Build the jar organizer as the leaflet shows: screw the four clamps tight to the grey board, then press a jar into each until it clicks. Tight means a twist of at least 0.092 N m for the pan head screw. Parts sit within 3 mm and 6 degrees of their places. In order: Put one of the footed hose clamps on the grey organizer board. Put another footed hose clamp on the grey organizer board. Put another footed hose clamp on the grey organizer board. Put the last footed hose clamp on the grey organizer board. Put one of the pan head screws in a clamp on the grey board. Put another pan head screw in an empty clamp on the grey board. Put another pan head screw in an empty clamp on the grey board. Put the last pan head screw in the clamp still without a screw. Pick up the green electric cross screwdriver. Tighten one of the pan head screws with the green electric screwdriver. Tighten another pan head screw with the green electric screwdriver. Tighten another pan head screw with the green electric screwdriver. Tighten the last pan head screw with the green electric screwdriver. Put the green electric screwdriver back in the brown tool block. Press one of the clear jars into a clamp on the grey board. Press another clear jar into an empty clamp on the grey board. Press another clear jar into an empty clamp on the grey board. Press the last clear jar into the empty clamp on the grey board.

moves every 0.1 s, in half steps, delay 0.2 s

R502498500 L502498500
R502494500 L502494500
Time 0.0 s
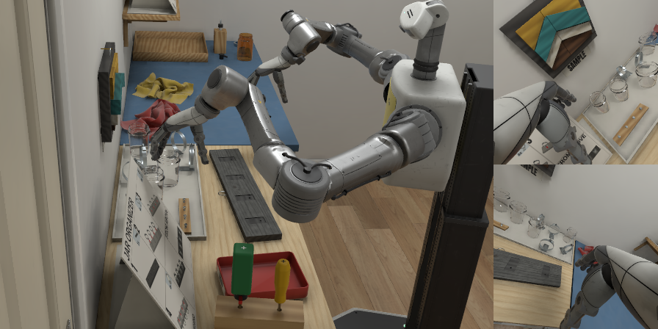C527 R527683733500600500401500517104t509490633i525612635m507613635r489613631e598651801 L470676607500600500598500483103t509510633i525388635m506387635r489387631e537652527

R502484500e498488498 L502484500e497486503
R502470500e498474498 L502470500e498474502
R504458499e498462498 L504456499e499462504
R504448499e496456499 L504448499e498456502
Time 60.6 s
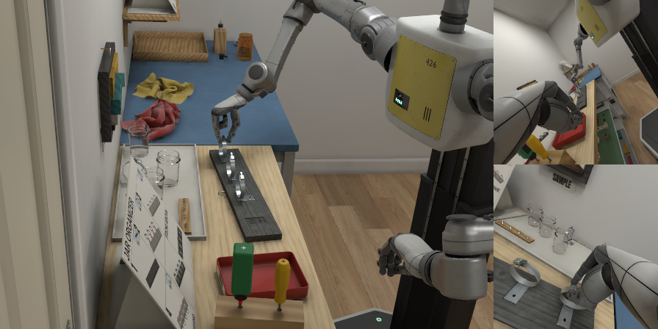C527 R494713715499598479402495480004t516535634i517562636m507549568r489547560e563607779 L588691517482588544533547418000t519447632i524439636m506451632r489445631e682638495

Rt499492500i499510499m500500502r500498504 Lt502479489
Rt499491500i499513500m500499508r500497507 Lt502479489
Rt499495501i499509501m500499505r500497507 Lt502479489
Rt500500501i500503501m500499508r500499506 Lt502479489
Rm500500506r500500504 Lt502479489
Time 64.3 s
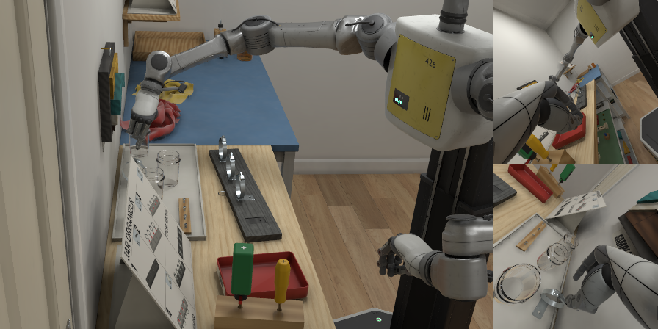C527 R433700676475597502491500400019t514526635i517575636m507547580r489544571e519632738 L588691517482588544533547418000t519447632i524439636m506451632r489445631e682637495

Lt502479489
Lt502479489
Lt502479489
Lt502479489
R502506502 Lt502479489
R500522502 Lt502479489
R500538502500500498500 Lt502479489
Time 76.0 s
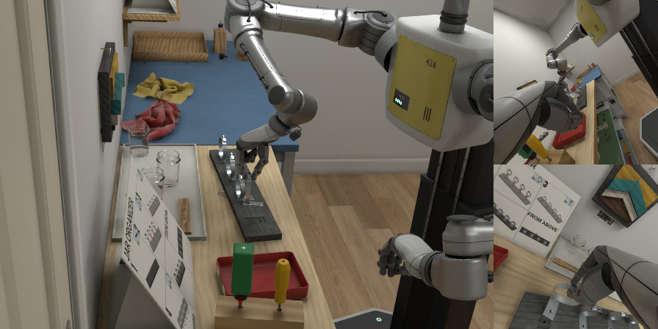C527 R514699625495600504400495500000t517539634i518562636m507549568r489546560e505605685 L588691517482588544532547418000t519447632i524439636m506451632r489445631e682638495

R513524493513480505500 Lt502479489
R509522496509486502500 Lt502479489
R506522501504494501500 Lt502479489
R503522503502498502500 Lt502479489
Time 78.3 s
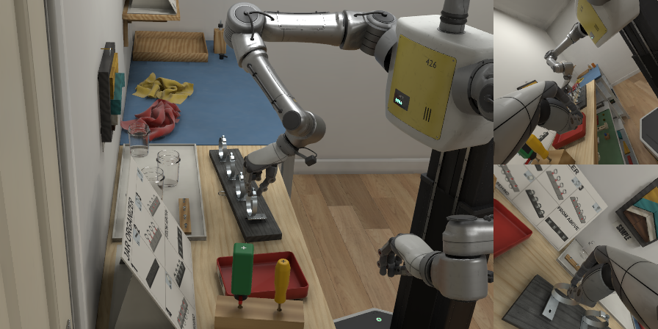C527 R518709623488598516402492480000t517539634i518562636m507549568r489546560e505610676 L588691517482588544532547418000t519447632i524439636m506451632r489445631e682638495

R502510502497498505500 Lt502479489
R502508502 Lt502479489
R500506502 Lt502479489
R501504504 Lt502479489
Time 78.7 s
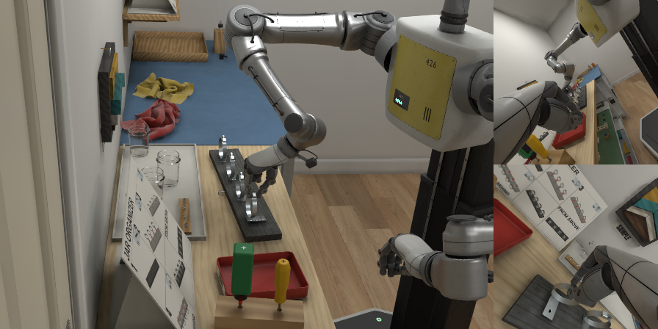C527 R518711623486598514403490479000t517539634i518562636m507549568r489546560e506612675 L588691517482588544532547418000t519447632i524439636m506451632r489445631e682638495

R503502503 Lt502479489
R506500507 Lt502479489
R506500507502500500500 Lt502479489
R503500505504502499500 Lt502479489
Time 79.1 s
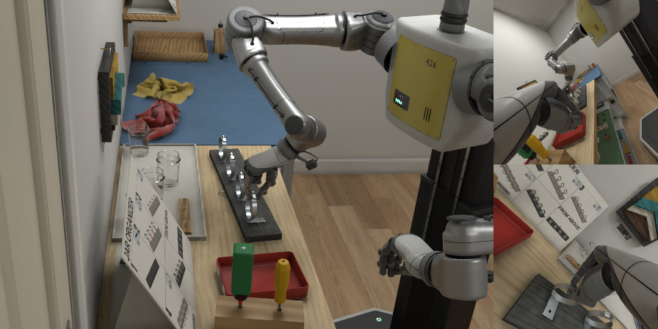C527 R518712624486598515403490479000t517539634i518562636m507549568r489546560e506613675 L588691517482588544532547418000t519447632i524439636m506451632r489445631e682638495

R502502500506502499500 Lt502479489
R499504494509500496500 Lt502479489
R498506492511500496500 Lt502479489
R498506490513500495500 Lt502479489
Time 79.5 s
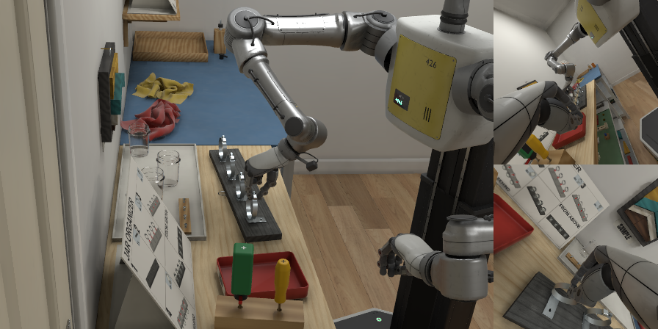C527 R518712623488597519403492479000t517539634i518562636m507549568r489546560e506613673 L588691517482588544533547418000t519447632i524439636m506451632r489445631e682638495

R498504492509500496500 Lt502479489
R497504495506500499500 Lt502479489
R498502498 Lt502479489
Lt502479489
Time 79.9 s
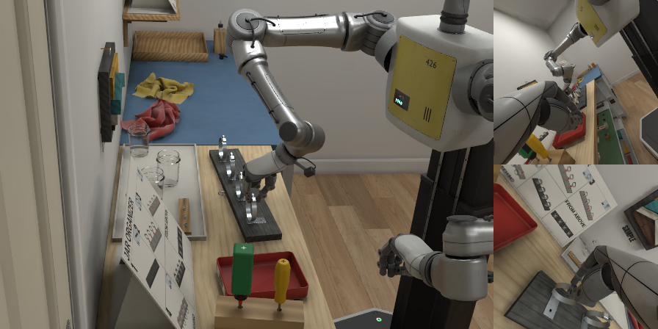C527 R517713621490596526402496479000t517539634i518562636m507549568r489546560e507613669 L588692517482588544532547418000t519447632i524439636m506451632r489445631e682638495

R500502502 Lt502479489
Lt502479489
Lt502479489
Lt502479489
Lt502479489
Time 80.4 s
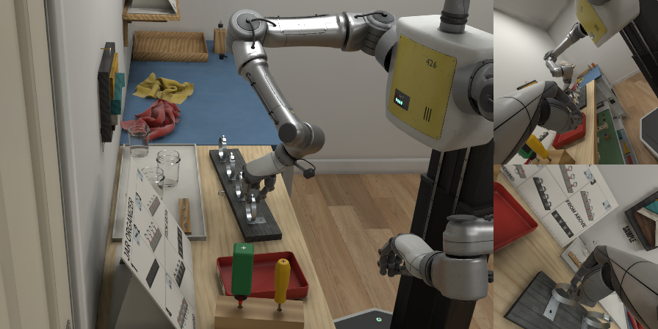C527 R517713621490596526402496479000t517539634i518562636m507549567r489546560e507613669 L588691517482588544532548418000t519447632i524439636m506451632r489445631e682638495

Lt502479489
Lt502479489
Lt502479489
Lt502479489
Lt502479489
R501496504 Lt502479489
R501492504498500500500 Lt502479489
R501488506496500501500 Lt502479489
R502486508492500502500 Lt502479489
R503486512488500503500t507528488 Lt502479489
R503488514484500503500 Lt502479489
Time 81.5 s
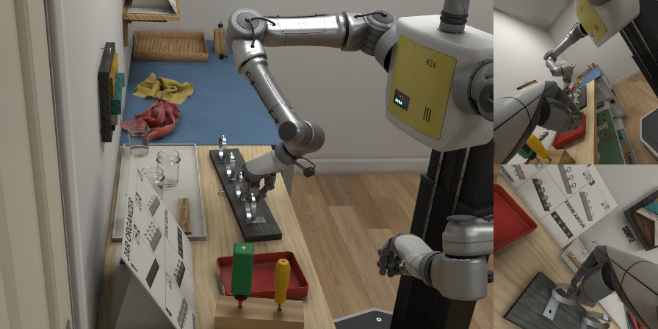C527 R517712622489597524402495479000t517539634i518562636m507549567r489546560e506612671 L588691517482588544532548418000t519447632i524439636m506451632r489445631e682638495

R504488511486500503500 Lt502479489
R504490511488500503500 Lt502479489
Lt502479489
R501496504 Lt502479489
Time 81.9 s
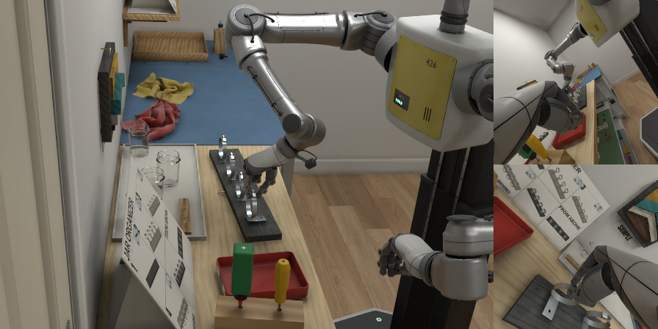C527 R518709623487598514403491479000t517539634i518562636m507549567r489546560e505611676 L588691517482588544532547418000t519447632i524439636m506451632r489445631e682638495

Rt507528488 Lt502479489
Rt507528488 Lt502479489
Rt507528488 Lt502479489
Rt507528488 Lt502479489
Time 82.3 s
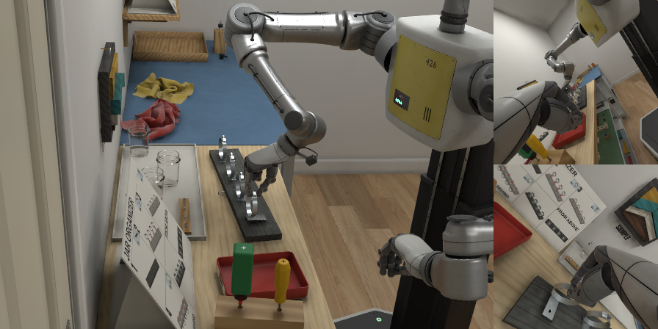C527 R518709623487598513403490480000t517539634i518562636m507549567r489546560e505611676 L588691517482588544532548418000t519447632i524439636m506451632r489445631e682638495

Rt507528488 Lt502479489
Rt507528488 Lt502479489
R501500504498500500500t507528488 Lt502479489
Rt507528488 Lt502479489
R501502504500500502500t507528488 Lt502479489
R500506502503500503500t507528488 Lt502479489
R502508502t507528488 Lt502479489
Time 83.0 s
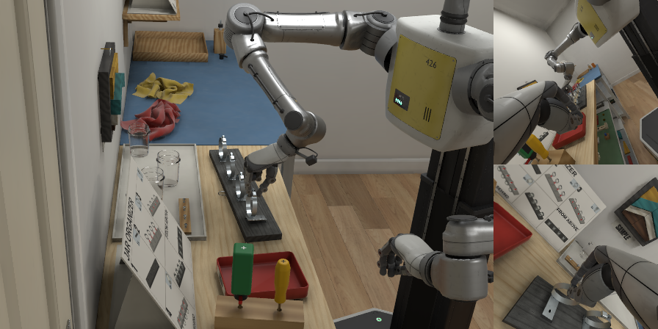C527 R518709624487598513403489480000t517539634i518562636m507549567r489546560e505611676 L588691517482588544533547418000t519447632i524439636m506451632r489445631e682638495

R502508502t507528488 Lt502479489
Rt507528488 Lt502479489
R501504504t507528488 Lt502479489
R503502505t507528488 Lt502479489
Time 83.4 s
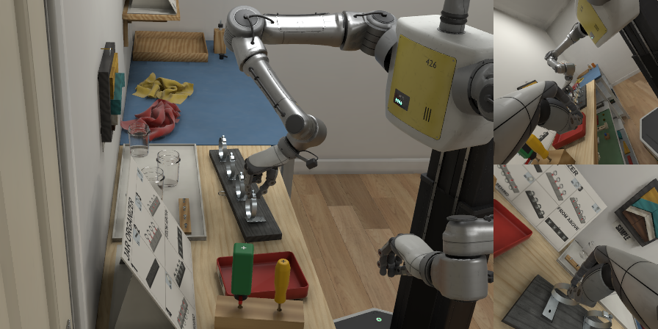C527 R518711623486598514403489480000t517539634i518562636m507549567r489546560e506612675 L588691517482588544533548418000t519447632i524439636m506451632r489445631e682638495

R506500507t507528488 Lt502479489
R503500505502500500500t507528488 Lt502479489
R503502503506500499500t508528488 Lt502479489
R502502498509500496500t508528488 Lt502479489
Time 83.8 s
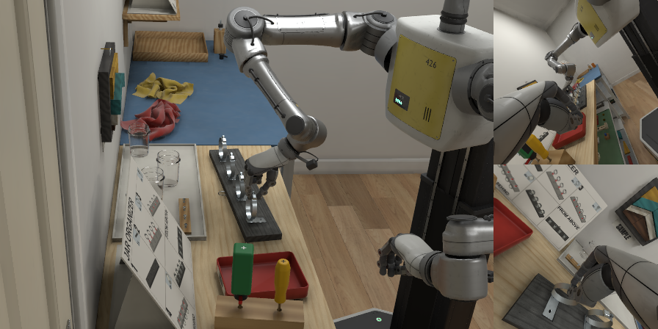C527 R518712624486598514403489479000t517539634i518562636m507549567r489546560e506613675 L588691517482588544532547418000t519447632i524439636m506451632r489445631e682638495

R499504494511500496500t508528488 Lt502479489
R498506490511500496500t508528488 Lt502479489
R498506490511500496500t508528488 Lt502479489
R498506492508500498500t508528488 Lt502479489
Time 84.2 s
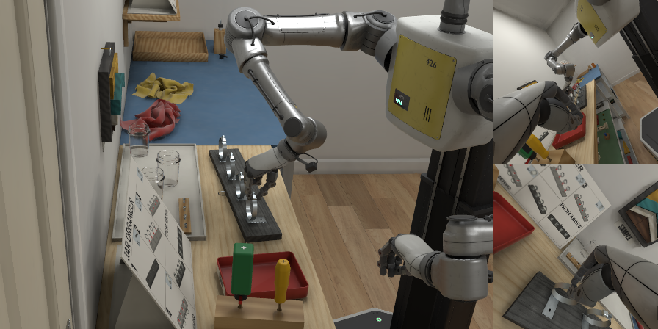C527 R518712623488597521403492479000t517539634i518562636m507549567r489546560e506613671 L588691517482588544533547418000t519447632i524439636m506451632r489445631e682638495

R499506496t508527488 Lt502479489
Rt508528488 Lt502479489
Rt508528488 Lt502479489
R499506504t508528488 Lt502479489
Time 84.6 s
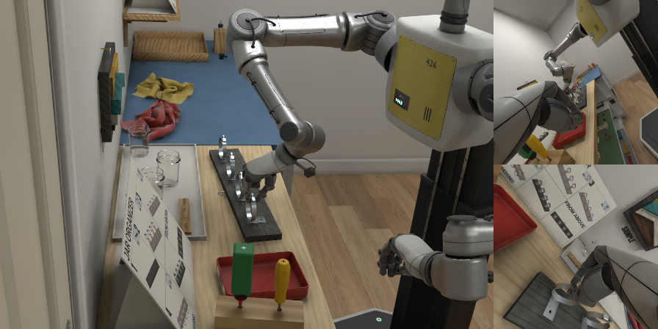C527 R517713621489596525402494479000t517539634i518562636m507549567r489546560e507613669 L588691517482588544532548418000t519447632i524439636m506451632r489445631e682638495

Rt508528488 Lt502479489
Rt508528488 Lt502479489
Rt508528488 Lt502479489
Rt508528488 Lt502479489
Rt508528488 Lt502479489
Rt508528488 Lt502479489
Rt508528488 Lt502479489
Rt508528488 Lt502479489
R501504504t508528488 Lt502479489
R501498504t508528488 Lt502479489
R499494504t508528488i506470485 Lt502479489
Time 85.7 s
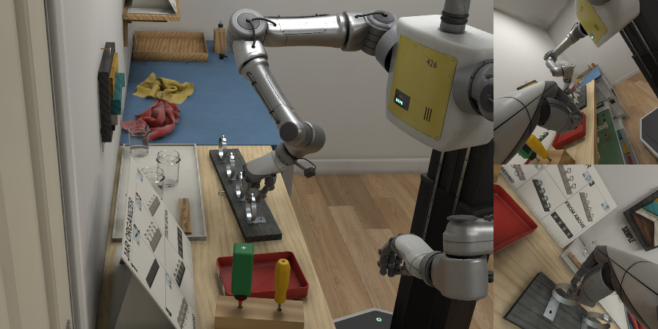C527 R517713621489596525402495479000t517539634i518562636m507549567r489546560e507613669 L588691517482588544532548418000t519447632i524439636m506451632r489445631e682638495

R501490506494500501500t508528488 Lt502479489
R504488509490500502500t508528488 Lt502479489
R505486513486500503500t508528488 Lt502479489
R503488514485500505500t508528488 Lt502479489
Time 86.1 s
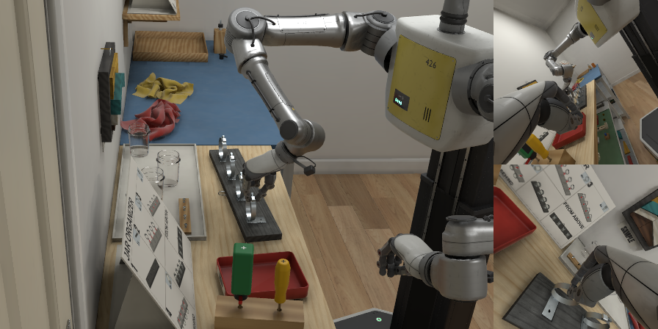C527 R518711622488597521403493479000t517539634i517562636m507549567r489546560e506612671 L588691517482588544532548418000t519447632i524439636m506451632r489445631e682638495

R503490512487500505500t508528488 Lt502479489
R502492510490500502500t508528488 Lt502479489
Rt508528488 Lt502479489
Rt508528488 Lt502479489
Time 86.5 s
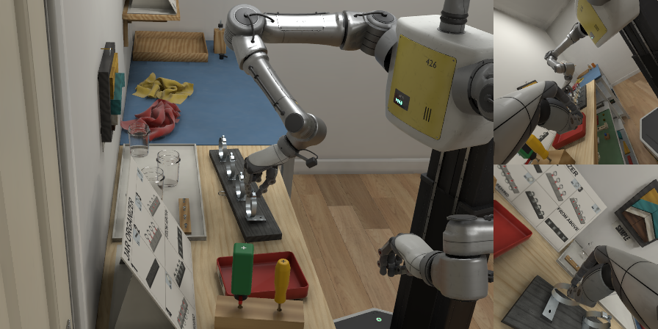C527 R518709623486598513403489480000t517539634i517562636m507549567r489546560e505611676 L588691517482588544532547418000t519447632i524439636m506451632r489445631e682638495

R502498502t508528488 Lt502479489
Rt508528488 Lt502479489
Rt508528488 Lt502479489
Rt508528488 Lt502479489
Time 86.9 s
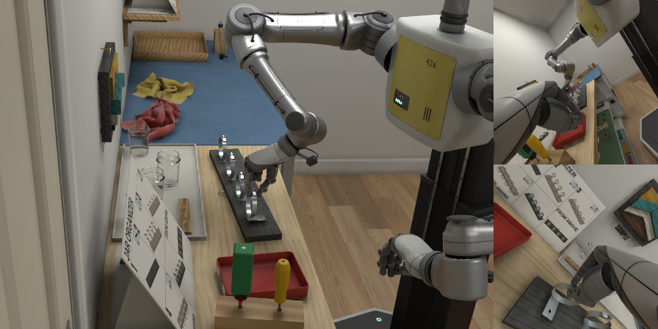C527 R518709623486598512403489480000t517539634i517562636m507549567r489546560e505611676 L588691517482588544532547418000t519447632i524439636m506451632r489445631e682638495

Rt508528488 Lt502479489
Rt508528488 Lt502479489
Rt508528488 Lt502479489
R500500502500498500500t508528488 Lt502479489
R500502500504496501500t508528488 Lt502479489
R500504500506498501500t508528488 Lt502479489
R502506502t508528488 Lt502479489
R503506503t508528488 Lt502479489
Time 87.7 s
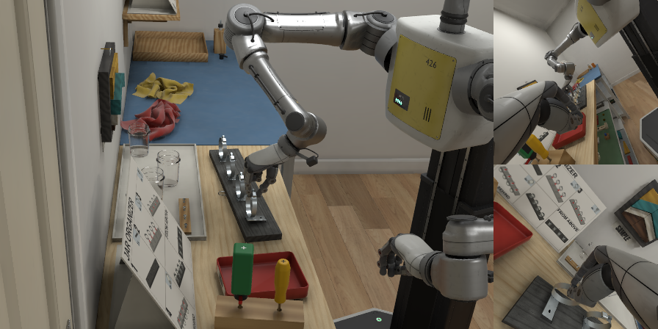C527 R518710623485598514403489478000t517539634i517562636m507549567r489546560e506611674 L588691517482588544533547418000t519447632i524439636m506451632r489445631e682638495

R501506504t508528488 Lt502479489
Rt508528488 Lt502479489
R504500507t507528488 Lt502479489
R504500507t507528488 Lt502479489
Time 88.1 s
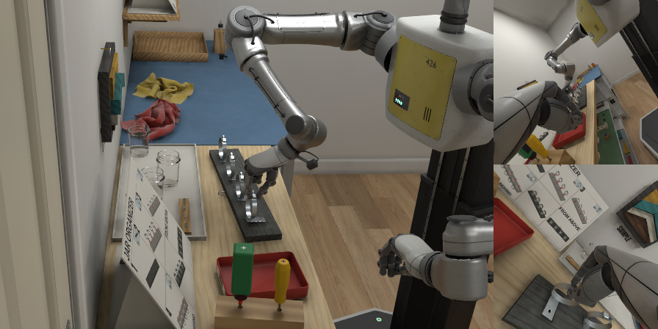C527 R518711623486598515403489478000t517539634i517562636m507549567r489546560e506612674 L588691517482588544532547418000t519447632i524439636m506451632r489445631e682638495

R503500505502500500500t507528488 Lt502479489
R502502502506500499500t507528488 Lt502479489
R501502496509500496500t507528488 Lt502479489
R498504490511500496500t507528488 Lt502479489
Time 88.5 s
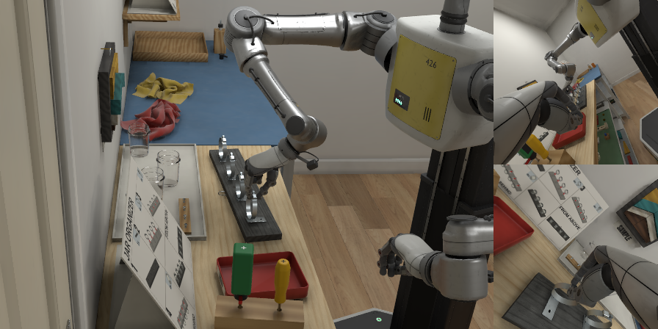C527 R518712624486598516403490478000t517539634i517562636m507549567r489546560e506612673 L588691517482588544532547418000t519447632i524439636m506451632r489445631e682638495

R497506488513500495500t507528488 Lt502479489
R496504491512500497500t507528488 Lt502479489
R497502495t507528488 Lt502479489
R498502498t507528488 Lt502479489
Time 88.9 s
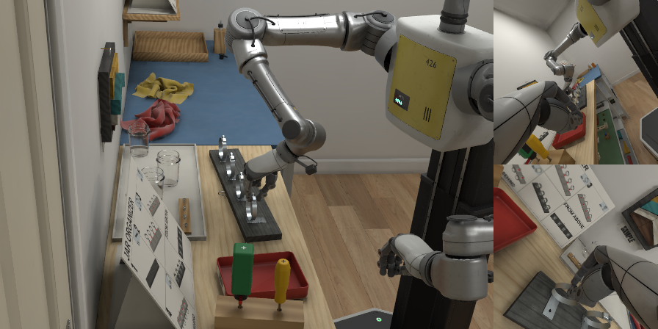C527 R518713622489596525403495477000t517539634i517562636m507549567r489546560e507612669 L588691517482588544533547418000t519447632i524439636m506451632r489445631e682638495

Rt507528488 Lt502479489
Rt507528488 Lt502479489
Rt507528488 Lt502479489
Rt507528488 Lt502479489
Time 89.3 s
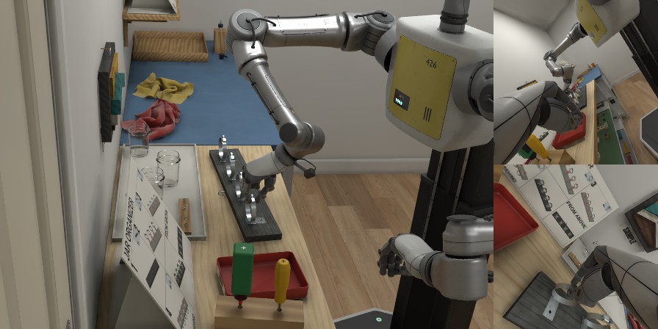C527 R517713621489596526403495477000t517539634i517562636m507549567r489546560e507613669 L588691517482588544532547418000t519447632i524439636m506451632r489445631e682637495

Rt507528488 Lt502479489
Rt507528488 Lt502479489
Rt507528488 Lt502479489
Rt507528488 Lt502479489
Rt507528488 Lt502479489
Rt507528488 Lt502479489
Rt507526489i506471486 Lt502479489
Rt503513496i502486495 Lt502479489
Rt500499500i500500501 Lt502479489
R500498502i500501500 Lt502479489
Lt502479489
Rt500500499i500500499 Lt502479489
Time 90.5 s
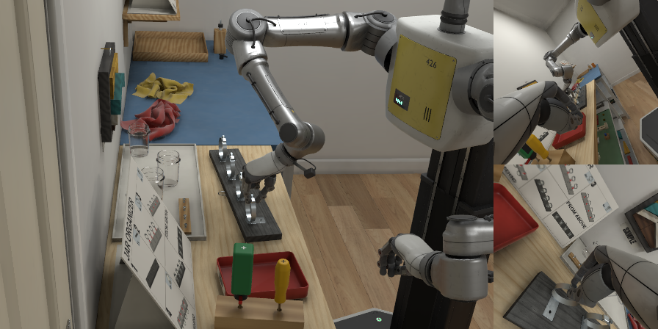C527 R517713621489596526403495477003t516537634i517564636m507549567r489546560e507613669 L588691517482588544532547418000t519447632i524439636m506451632r489445631e682638495

Rt500499499i500501499 Lt502479489
Rt499495499i499505499m500500501r500499501 Lt502479489
Rt499492500i499509499m500499505r500498505 Lt502479489
Rt498491501i499509500r500499507 Lt502479489
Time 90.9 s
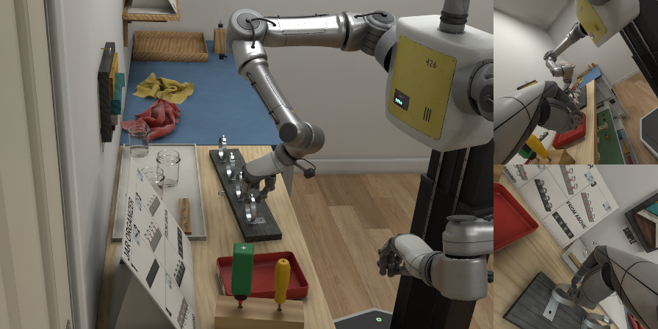C527 R517713621489596526403495477006t516535634i517565635m507549568r489546560e507613669 L588691517482588544532547418000t519447632i524439636m506451632r489445631e682638495

Rt499495501m499499508r500500507 Lt502479489
Rm499500505r500499506 Lt502479489
Rm500501504 Lt502479489
Ri500499500m500500502r500499503 Lt502479489
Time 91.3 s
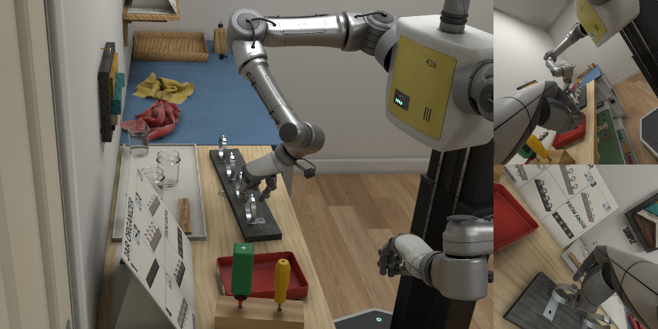C527 R517713621489596526403495477017t515527634i516574635m507547576r489545568e507613669 L588691517482588544533547418000t519447632i524439636m506451632r489445631e682637495

Rm500500502 Lt502479489
Rm500500502 Lt502479489
Rm500500502 Lt502479489
Rm500500502 Lt502479489
Lt502479489
Lt502479489
Lt502479489
Rm500500501 Lt502479489
Lt502479489
Lt502479489
Lt502479489
Lt502479489
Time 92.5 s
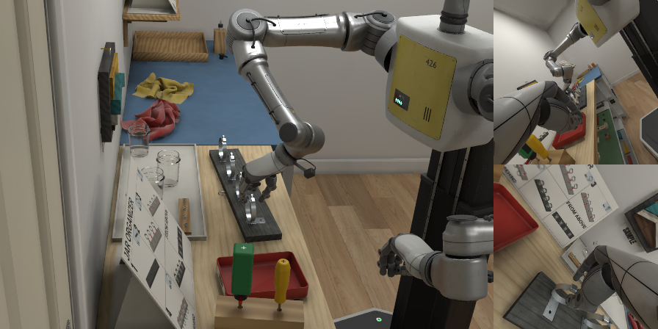C527 R517713621489596526403495477017t515527634i516574635m507547580r489544571e507613669 L588691517482588544532547418000t519447632i524439636m506451632r489445631e682638495

Lt502479489
Lt502479489
Lt502479489
Lt502479489
Lt502479489
Lt502479489
Lt502479489
Lt502479489
Lt502479489
Lt502479489
Lt502479489
Lt502479489
Lt502479489
Lt502479489
Lt502479489
Lt502479489
Lt502479489
Lt502479489
Lt502479489
Lt502479489
Lt502479489
Lt502479489
R503490503 Lt502479489
R503478503 Lt502479489
R500464502 Lt502479489
R500454502 Lt502479489
R500446502 Lt502479489
R501440504 Lt502479489
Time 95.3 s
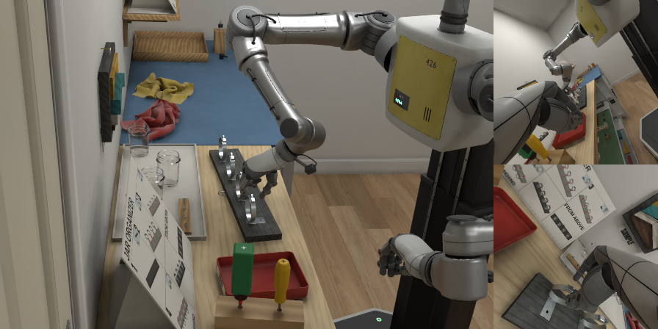C527 R517708621489596526403495477017t515527634i516574635m507547580r489544571e507607670 L588691517482588544532548418000t519447632i524439636m506451632r489445631e682638495

R500444502 Lt502479489
R502458502 Lt502479489
R503476503 Lt502479489
R501490504 Lt502479489
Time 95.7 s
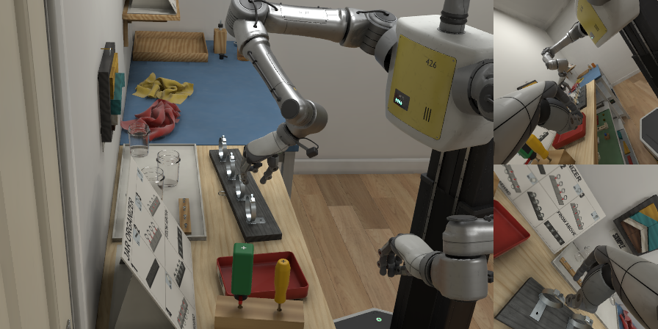C527 R517696621489596526403495477017t515527634i516574635m507547580r489544571e507599672 L588691517482588544532548418000t519447632i524439636m506451632r489445631e682638495

Lt502479489
Lt502479489
Lt502479489
Lt502479489
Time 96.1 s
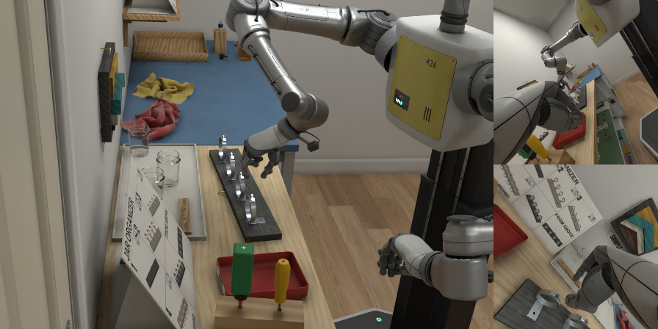C527 R517695621489596526403495477017t515527634i516574635m507547580r489544571e507598673 L588691517482588544532547418000t519447632i524439636m506451632r489445631e682638495

Rt500498500i500504501 Lt502479489
Rt498488502i499515503 Lt502479489
R500498502t496476501i500524501 Lt502479489
Rt495468499i500531498 Lt502479489
Rt496475497 Lt502479489
Rt498486497i501513497 Lt502479489
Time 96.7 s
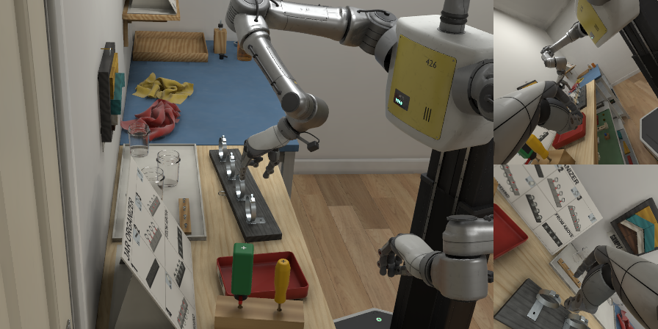C527 R517694621489596526403495477044t512510636i516593638m507547580r489544571e507598673 L588691517482588544533547418000t519447632i524439636m506451632r489445631e682638495

Lt502479489
Ri500503499 Lt502479489
Rt500499500 Lt502479489
Lt502479489
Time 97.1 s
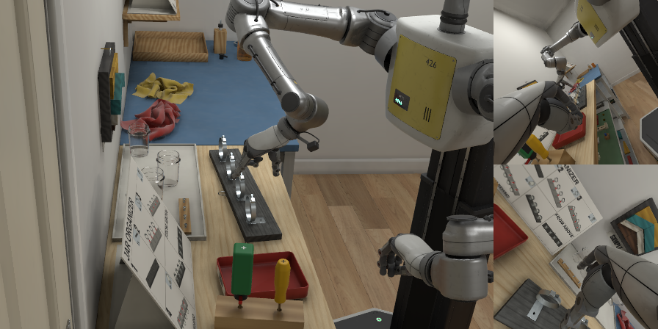C527 R517694621489596526403495477071t509491633i517609635m507547580r489544571e507598673 L588691517482588544532547418000t519447632i524439636m506451632r489445631e682638495

Lt502479489
Lt502479489
R497496503500502500500t501503501i500497501 Lt502479489
R488492503500508498500t501507501i500494501 Lt502479489
R474494502498518498500t502510500i500491500 Lt502479489
R457504499496526499500t502511500i500490500 Lt502479489
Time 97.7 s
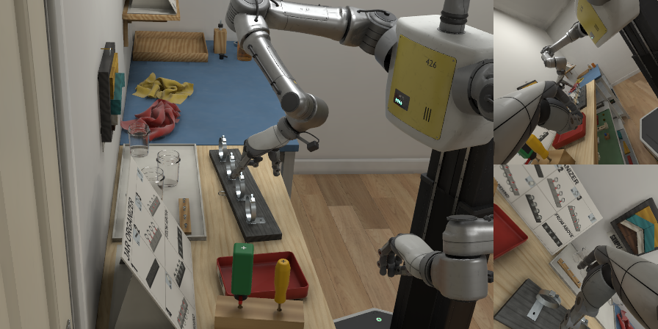C527 R517694621489596526403495478070t509491634i516608635m507547580r489544571e507598673 L588691517482588544532547418000t519447632i524439636m506451632r489445631e682638495

R444518498496532499500t502509500i500491499 Lt502479489
R436530497495534497500t502509498i500491496 Lt502479489
R434538496496536499500t502510494i500490492 Lt502479489
R432544496496536499500t503510491i500490490 Lt502479489
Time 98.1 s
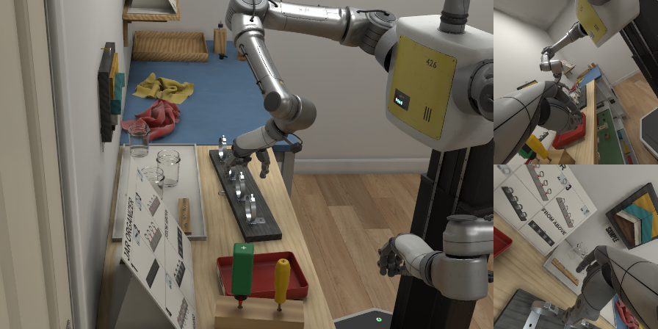C527 R505697620498597525400497502047t511506634i516593635m507547580r489544571e506602675 L588691517482588544533547418000t519447632i524439636m506451632r489445631e682638495

R432548498494536499500t502510490i500491492 Lt502479489
R432552498494538501500t502510494i501491496 Lt502479489
R432556498494538501500t502509497i501490498 Lt502479489
R434560496494536501500i501490499 Lt502479489
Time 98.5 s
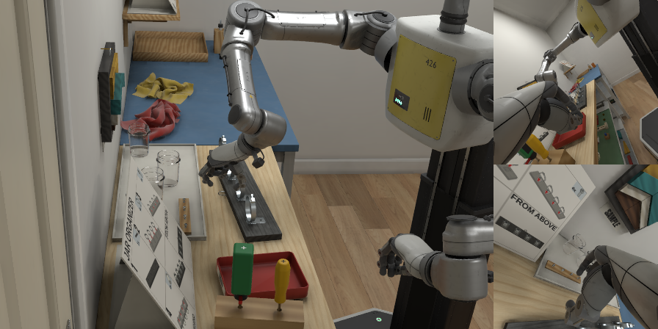C527 R492706619505597522403499526030t514518624i516582624m507547580r489544571e506612673 L588691517482588544533547418000t519447632i524439636m506451632r489445631e682637495

R438558497493534504500t501504500i501495500 Lt502479489
R443554500495532503500t501503500i501495500 Lt502479489
R453546502495526503500t501504500 Lt502479489
R469534500495520503500t501504500 Lt502479489
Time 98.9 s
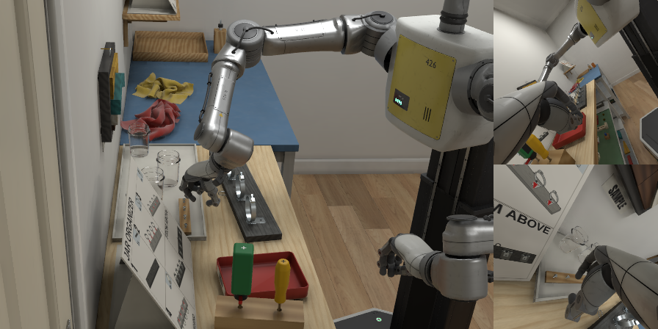C527 R477720618511598517415500553017t516526622i518571624m507547580r489544571e507625668 L588691517482588544533547418000t519447632i524439636m506451632r489445631e682637495

R484520499497512503500t501505500 Lt502479489
R494508501t500501500i500498500 Lt502479489
Rt500504499i500495499m500500498r500500498 Lt502479489
Rt500501500i499500500m499500500r500499500 Lt502479489
